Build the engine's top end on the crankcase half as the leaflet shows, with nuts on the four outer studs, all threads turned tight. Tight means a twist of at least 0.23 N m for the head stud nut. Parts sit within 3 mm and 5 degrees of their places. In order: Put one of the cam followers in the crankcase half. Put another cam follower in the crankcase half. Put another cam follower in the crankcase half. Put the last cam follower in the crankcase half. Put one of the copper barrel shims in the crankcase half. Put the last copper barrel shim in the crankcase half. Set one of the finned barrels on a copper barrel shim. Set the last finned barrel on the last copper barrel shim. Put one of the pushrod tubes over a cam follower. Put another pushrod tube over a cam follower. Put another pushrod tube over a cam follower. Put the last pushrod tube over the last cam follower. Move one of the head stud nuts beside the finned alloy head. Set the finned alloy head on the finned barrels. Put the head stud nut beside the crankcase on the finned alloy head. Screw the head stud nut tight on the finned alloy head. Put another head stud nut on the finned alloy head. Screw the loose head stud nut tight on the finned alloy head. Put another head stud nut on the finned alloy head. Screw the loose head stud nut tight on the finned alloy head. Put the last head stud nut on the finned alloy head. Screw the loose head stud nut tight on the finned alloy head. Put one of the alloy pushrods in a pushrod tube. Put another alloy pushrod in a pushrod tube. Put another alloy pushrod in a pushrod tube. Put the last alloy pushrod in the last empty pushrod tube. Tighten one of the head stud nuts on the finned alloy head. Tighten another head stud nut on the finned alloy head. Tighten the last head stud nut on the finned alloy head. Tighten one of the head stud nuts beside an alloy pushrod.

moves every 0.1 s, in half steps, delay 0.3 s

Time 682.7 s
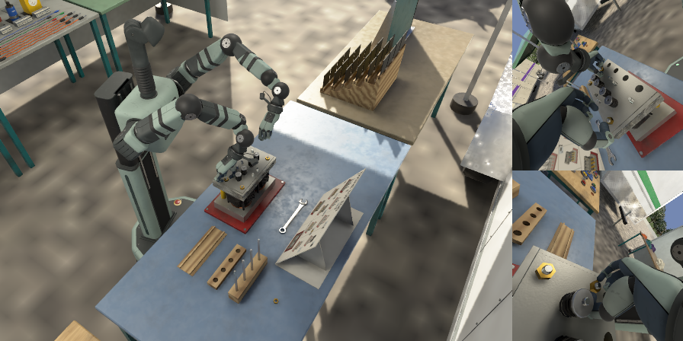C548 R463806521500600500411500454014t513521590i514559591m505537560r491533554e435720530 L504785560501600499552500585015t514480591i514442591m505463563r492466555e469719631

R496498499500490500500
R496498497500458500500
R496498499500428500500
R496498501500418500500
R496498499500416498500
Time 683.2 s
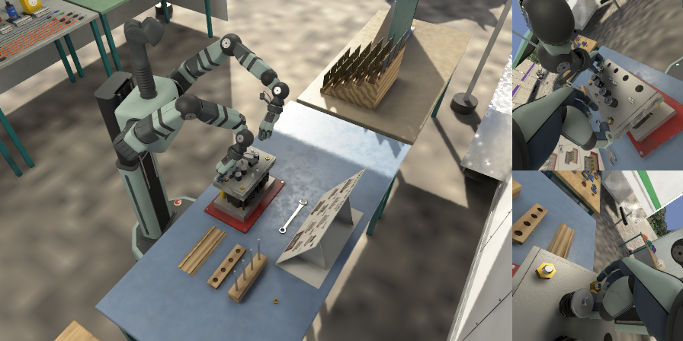C548 R463806520499600500415500447014t513521590i514559591m505537562r491533556e434718532 L504785560501600499552500585015t514480591i514442591m505463563r492466555e469719630

R498500500500414498500
R498500498500416500500
R496498497500418500500e473474479
R496498499502428500500t501502500i500498500
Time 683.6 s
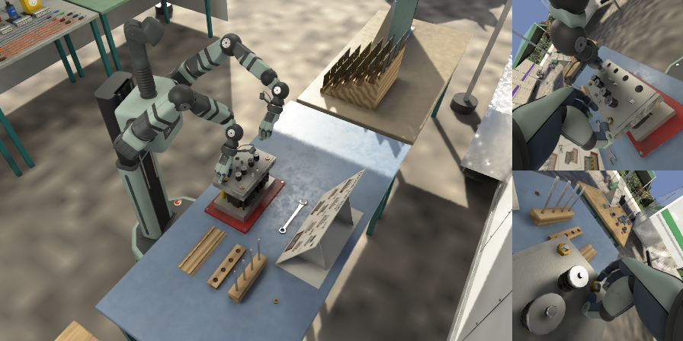C548 R463806520500600500463500407014t513521590i514559591m505537562r491533556e427710535 L504785561501600499552500585015t514480591i514442591m505463563r492466555e469719631

R498498500500460500500t501504500i500495500
R498500500500488498500
Rt501503500i501495500
Rt500502500i500495500
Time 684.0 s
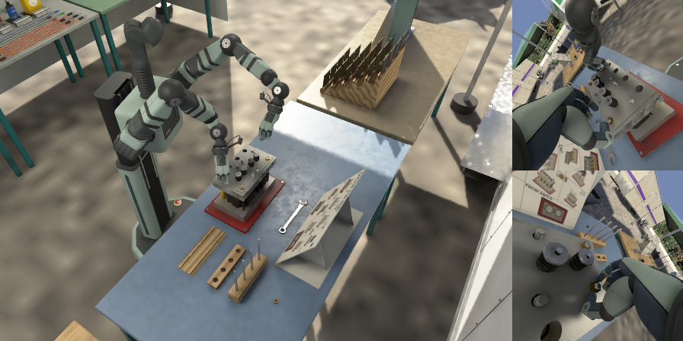C548 R462806520499600500519500402013t514521590i514558591m505537562r491533556e421705532 L504785560501600499552500585015t514480591i514442591m505463563r492466555e469719630

Rt500502500i500500499
Rt500502500i500501499
Rt499500500i500499499
R498498500t500505498i501491497m500500499r500501499
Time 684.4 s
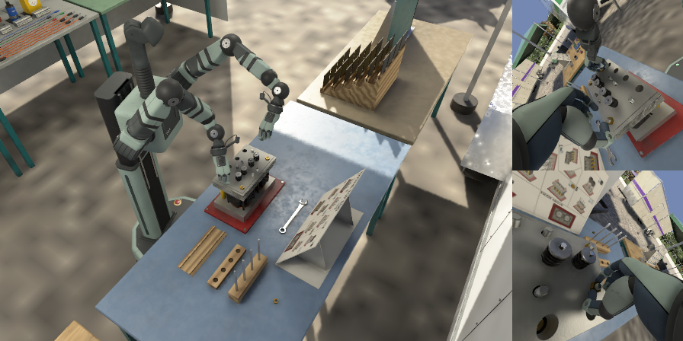C548 R463806520500600500521500402007t515525590i515553592m505537562r491533556e421705531 L504785560501600499552500585015t514480591i514442591m505463563r492466555e469719630

Rt501511494i503485493m500500497r500500497
Rt502515492i504483491
Rm500500497r500500498
R498498502500506500500t502516491i503483490m500500497r500500498
R498500502500522500500r500500498
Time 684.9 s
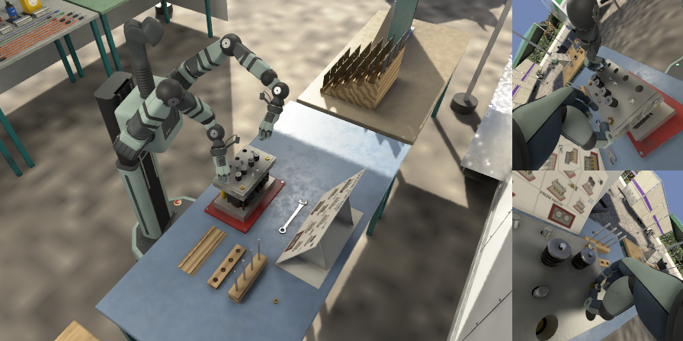C548 R463806520499600500520500402005t515526590i515552591m505537560r491534554e421705531 L504785560501600499552500585015t514480591i514442591m505463563r492466555e469719630

R498500502500536500500m500500497r500500498
R498500502500542500500r500500498
R498500502500544500500
R498500502500544500500m500500498r500501498
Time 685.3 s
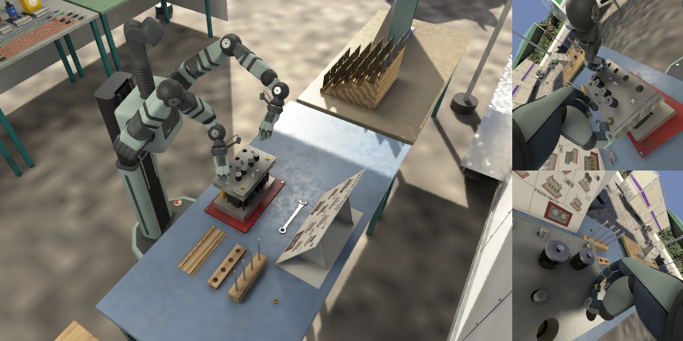C548 R463806520500600500509500400005t514527590i516552592m505537557r491534551e423706532 L504785560501600499552500585015t514480591i514442591m505463563r492466555e469719630

R496500501500542500500
R496500501500542500500
R496500501500540500500t508516491m500501499r500501498
R494500501500522500500
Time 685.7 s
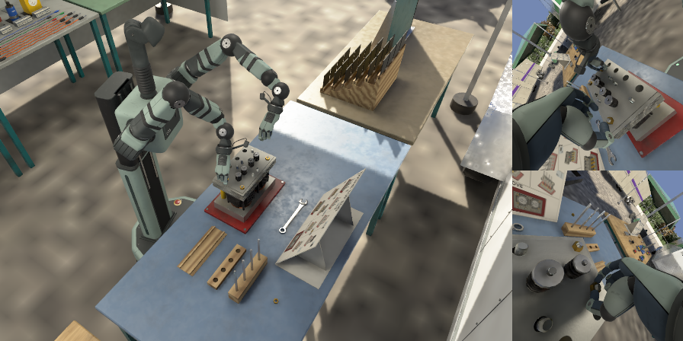C548 R463806520500600500477500403005t510527590i517552592m506537554r491534549e427710533 L504785560501600499552500585015t514480591i514442591m505463563r492466555e469719630

hold
R493500503500502500500
hold
hold
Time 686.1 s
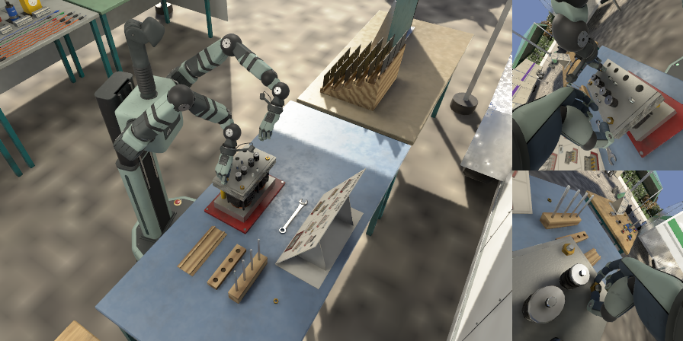C548 R463806520500600500457500410005t510527590i517552592m506538553r491535547e429712533 L504785560501600499552500585015t514480591i514442591m505463563r492466555e469719631

Rt504510496i500490495
Rt500501500i500499500
Rt499499500i500501500
hold
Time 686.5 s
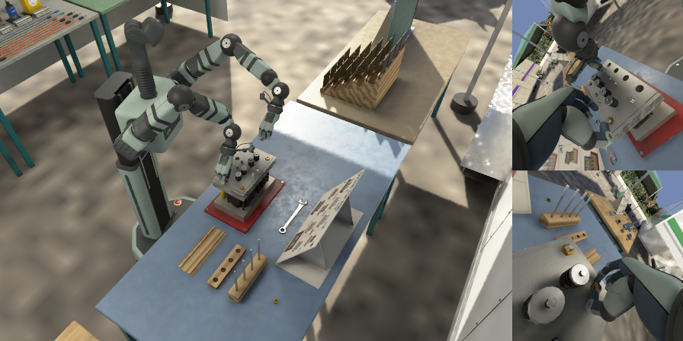C548 R463806520500600500456500410006t512527590i517552592m506538553r491535547e429712533 L504785560501600499552500585015t514480591i514442591m505463563r492466555e468719631

Rt500498500i500501500
Rt500498500
Rt499495500i500504499
Rt501496500i499506499m500499504r500499504
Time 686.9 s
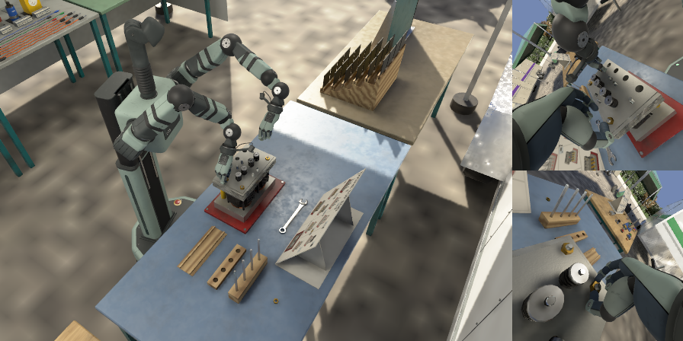C548 R463806521500600500456500410007t511526590i517554592m506538553r491535547e429712533 L504785560501600499552500585015t514480591i514442591m505463563r492466555e469719631

Rt502497500i498505499m500499506r500498505
Rt503499500i498502500m500499506r500499506
Ri498499500m500500505r500500505
Ri499499500m500500504
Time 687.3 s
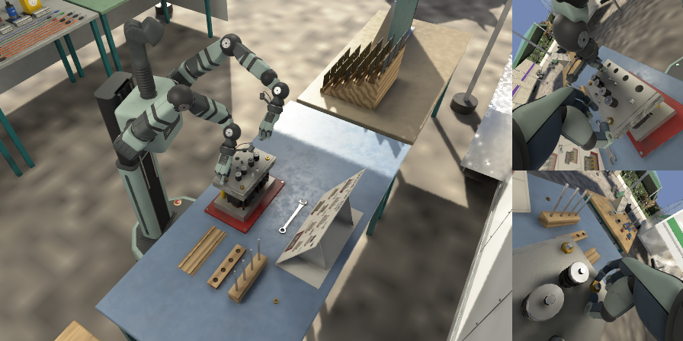C548 R463806521500600500456500410014t511521590i516558592m506537555r491535549e429712533 L504785560501600499552500585015t514480591i514442591m505463563r492466555e469719631

Rr500500502
hold
hold
R496474499
